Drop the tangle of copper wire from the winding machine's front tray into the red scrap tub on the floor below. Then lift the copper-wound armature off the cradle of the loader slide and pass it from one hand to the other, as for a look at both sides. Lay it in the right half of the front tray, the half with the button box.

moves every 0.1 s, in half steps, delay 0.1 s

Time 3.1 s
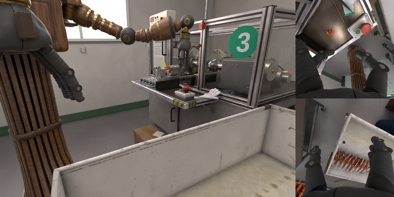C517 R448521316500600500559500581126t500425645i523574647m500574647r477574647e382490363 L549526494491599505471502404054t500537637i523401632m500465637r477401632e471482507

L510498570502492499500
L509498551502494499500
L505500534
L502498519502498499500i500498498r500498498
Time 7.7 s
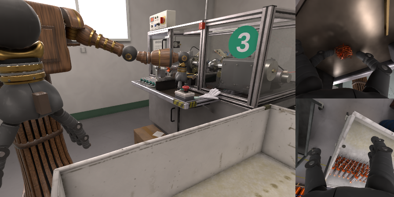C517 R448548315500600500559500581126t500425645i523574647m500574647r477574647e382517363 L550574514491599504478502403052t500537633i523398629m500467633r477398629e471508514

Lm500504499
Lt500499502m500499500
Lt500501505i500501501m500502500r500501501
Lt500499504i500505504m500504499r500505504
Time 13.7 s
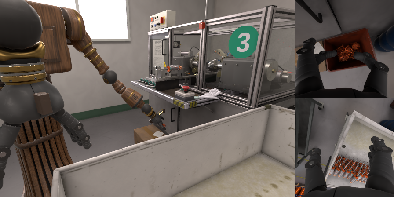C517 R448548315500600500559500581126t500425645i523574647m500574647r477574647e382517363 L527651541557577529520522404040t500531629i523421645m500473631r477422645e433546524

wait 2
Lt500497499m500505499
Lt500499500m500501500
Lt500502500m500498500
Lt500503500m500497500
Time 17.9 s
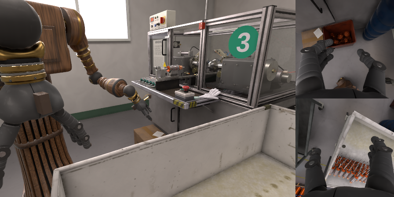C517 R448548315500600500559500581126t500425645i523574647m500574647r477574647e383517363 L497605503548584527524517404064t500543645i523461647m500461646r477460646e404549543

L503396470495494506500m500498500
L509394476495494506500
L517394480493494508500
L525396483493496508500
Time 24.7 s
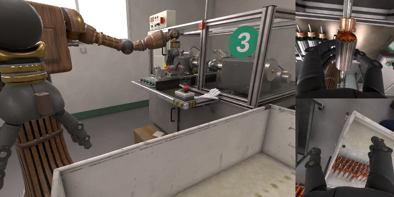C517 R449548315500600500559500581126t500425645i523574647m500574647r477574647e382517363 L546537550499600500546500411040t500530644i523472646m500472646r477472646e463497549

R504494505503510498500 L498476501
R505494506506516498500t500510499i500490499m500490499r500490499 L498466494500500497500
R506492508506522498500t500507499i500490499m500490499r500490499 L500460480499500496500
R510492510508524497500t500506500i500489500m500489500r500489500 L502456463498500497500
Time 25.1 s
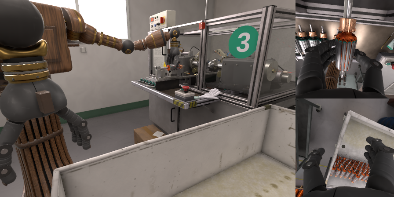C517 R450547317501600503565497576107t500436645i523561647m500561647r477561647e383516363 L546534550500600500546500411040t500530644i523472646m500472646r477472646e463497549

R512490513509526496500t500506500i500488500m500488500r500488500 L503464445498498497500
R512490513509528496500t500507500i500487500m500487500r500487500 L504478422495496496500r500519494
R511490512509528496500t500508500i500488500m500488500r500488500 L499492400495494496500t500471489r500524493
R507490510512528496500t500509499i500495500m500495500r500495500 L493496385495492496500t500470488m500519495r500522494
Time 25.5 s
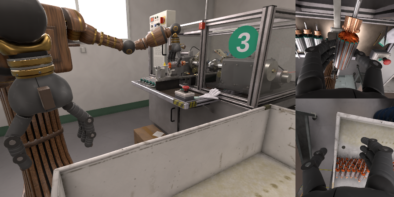C517 R454545321505600509580491559083t500444645i523545646m500545646r477545646e384514362 L549529537503600497547496412040t500529644i523473646m500470647r477467647e465499542

R507490510512528496500t500509499i500496500m500496500r500496500 L492502390495494496500
R511488514510528497500t500510500 L494510396495496496500
R512484519510528497500t500501500 L494514399495498496500
R512484519510528497500t500511500i500492500m500492500r500492500 L495512398495500496500
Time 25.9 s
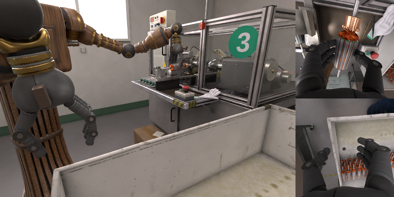C517 R457543324510598515591485540068t500454645i523540646m500540646r477540646e385513362 L548532513505600494550492414040t500529644i523473646m500470647r477467647e467507532

R508486514510526497500t500505500i500499500m500499500r500499500 L493508395495500496500
R507486512510526497500 L493504392495500496500
R508486514510528497500t500501500i500503500m500503500r500503500 L492504393
R509484518510528497500 L493504395496500498500
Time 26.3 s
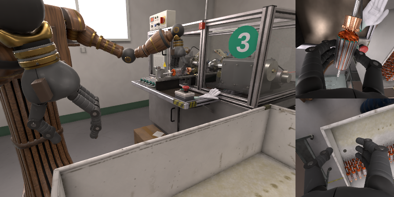C517 R459540327515597520596481521061t500459645i523537647m500537647r477537647e385513362 L547536492507599491550489414040t500529644i523473646m500470647r477467647e467511521

R509482518510528497500 L491502396
R508482517512528499500 L490498397
R505482516512526499500 L486494395500502500500
R505482516512526499500 L482494393
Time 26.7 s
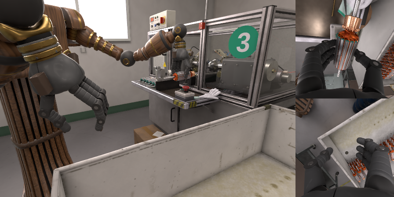C517 R462537331521595524598479498062t500459645i523539647m500539647r477539647e385514363 L546538469507599489550487414040t500529644i523473646m500470647r477467647e468515504

R505482516512528499500 L477492394500502500500
R506480518512528499500 L475490398501502502500
R504480519512528499500 L471488399
R504480519512526499500 L467488400502500503500
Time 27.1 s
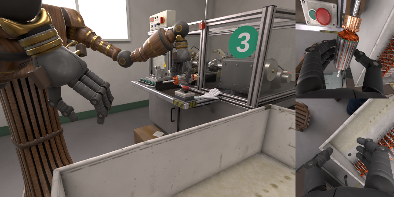C517 R465533335528592527594480474062t500459645i523539647m500539647r477539647e384516364 L541538443505599490549489413040t500529644i523473646m500470647r477467647e466513481

R504480519512526499500 L462486401502502503500
R504478519512528499500 L458484401502502503500
R504478519512528499500 L456484403504502502500
R504478519512526499500 L455482404504502502500
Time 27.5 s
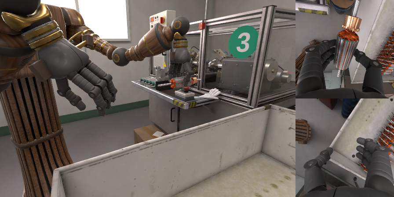C517 R466529339534590528586482453062t500459645i523539647m500539647r477539647e384517366 L533537421502600492548492413040t500529644i523473646m500470647r477467647e461508465

R504480519512526499500 L452482406504502502500
R503478518512528499500 L448482409504502502500
R502478519512528499500 L446480408502502503500
R503478520512526499500 L444478409502502503500
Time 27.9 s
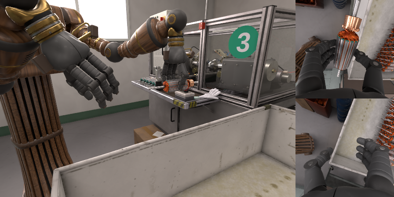C517 R468524343541587528574487434062t500459645i523539647m500539647r477539647e384519368 L523535400500600496547496412040t500529644i523473646m500470647r477467647e456501451

R503478520513526500500 L441478412503502500500
R503478520513526500500 L438480414503502500500
R503480518512526499500 L437480420
R502480516510526500500 L439478423502502499500
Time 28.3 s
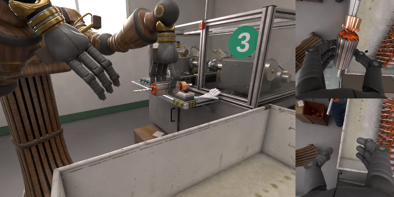C517 R470520347546584528559494420062t500459645i523539647m500539647r477539647e385521371 L510533381498600498546499411040t500529644i523473646m500470647r477467647e450491440

R502480516510522500500 L446480435
R501484514509516498500 L455482451502500499500
R500490510504510499500 L469486469
R500494507503506500500 L481488482
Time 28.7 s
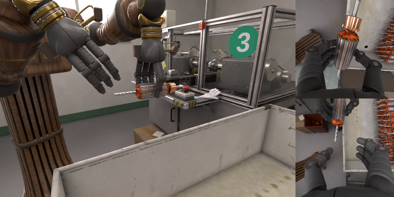C517 R470517349550582526547499412062t500459645i523539647m500539647r477539647e385522372 L500531369499600500545501411040t500529644i523474646m500470647r477467647e446483434

R499494506502504499500 L490490493
L496490498499502498500
hold
hold
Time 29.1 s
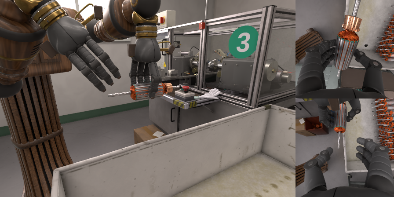C517 R471516350552582525544500410062t500459645i523539647m500539647r477539647e385522373 L498530366499600500545500411040t500529644i523473646m500470647r477467647e445481433

L497492502i500516495r500520495
hold
hold
R494496502
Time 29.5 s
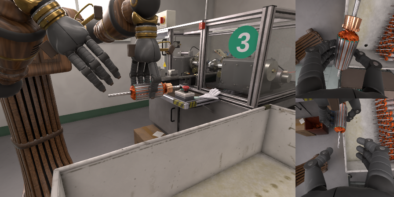C517 R471516350552582526544500410062t500459645i523539647m500539647r477539647e385522373 L498530366499600500544500410040t500529644i523474646m500470647r477467647e444482433

hold
hold
hold
R497500502 L498494501
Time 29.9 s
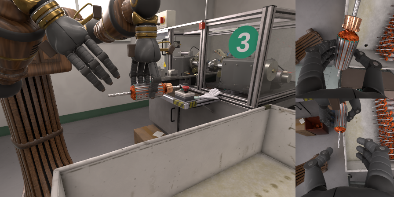C517 R470516350552582526544500410062t500459645i523539647m500539647r477539647e385522373 L497530366499600500544500410040t500529644i523474646m500470647r477467647e444482433

R497510502e503512500 L498504501e502502499
R498524501e503526500 L497518502e502520499
R498536501e501536502 L497530502e500534500
R498542501e498540501 L498536501e500536500
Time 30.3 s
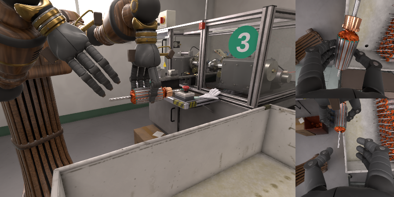C517 R470522350552582525544500410062t500459645i523539647m500539647r477539647e385527373 L497536366499600500544500410040t500529644i523474646m500470647r477467647e445486433

R497540502e498540501 L498534501e500534500
R497532502e502536499 L497528502e500532500
R497532502e502534499 L497524502e500530500
R497530502e502532499 L497522502e500528500
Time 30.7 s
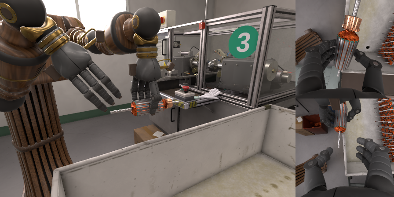C517 R470529350552582526544500410062t500459645i523539647m500539647r477539647e384534374 L498544366499600500544500410040t500529644i523474646m500470647r477467647e445493433

R497528502e502532499 L498522501e500528500
R498528501e503532498 L498524501e502528499
R498532501e502536499 L497526502e500530500
R497530502e502534499 L497524502e500530500
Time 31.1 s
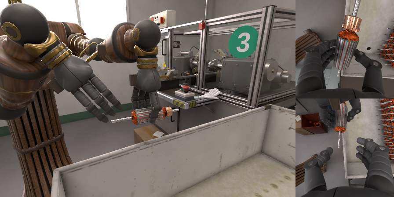C517 R470537350552582526544500410062t500459645i523539647m500539647r477539647e384541374 L498551366499600500544500410040t500529644i523474646m500470647r477467647e445500433

R497530502e502534499 L497524502e500530500
R497530502e502534499 L497524502e500530500
R498530501e502534499 L498524501e500528500
R498532501e502534499 L498526501e502530499
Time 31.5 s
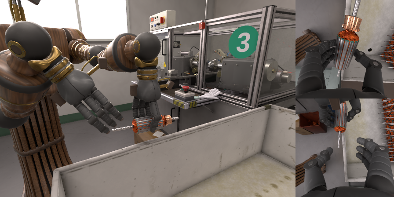C517 R470545350552582526544500410062t500459645i523539647m500539647r477539647e384550374 L498559366499600500544500410040t500529644i523474646m500470647r477467647e445509433

R498528501e503534498 L498522501e500530500
R497518502e505526496 L497510502e502524499
Re505512496 Le502512499
R497496502
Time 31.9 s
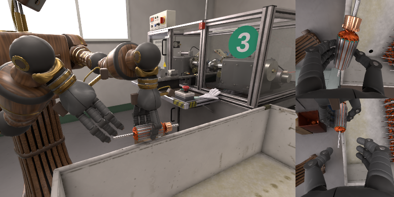C517 R470550350552582526544500410062t500459645i523539647m500539647r477539647e385556373 L498564366499600500544500410040t500529644i523474646m500470647r477467647e445515433

hold
hold
hold
L500494500496498498500
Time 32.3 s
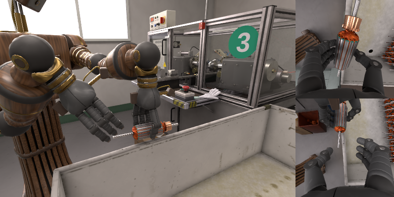C517 R470550350552582526544500410062t500459645i523539647m500539647r477539647e385556373 L497564366499600500544500410040t500529644i523474646m500470647r477467647e444516433

L501494502492496496500
L502494506485496494500
L504494509478494491500
L504496509474492489500
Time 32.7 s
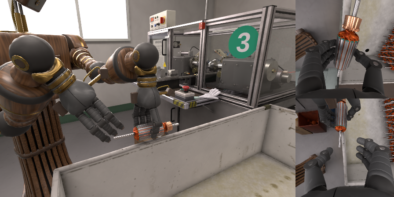C517 R470550350552582526544500410062t500459645i523539647m500539647r477539647e385556373 L498564366503600491547491412040t500529644i523473646m500470647r477467647e443525434

L506494508473492488500
L506494508473492488500
L506494508472492489500
L506494508472494489500
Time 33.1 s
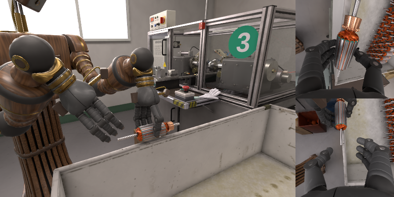C517 R470550350552582526544500410062t500459645i523539647m500539647r477539647e385556373 L500565367513594469551467421040t500529644i523473646m500470647r477467647e437546440

L506494508474494489500
L503496508480494490500
L501500504487496492500
L500502503
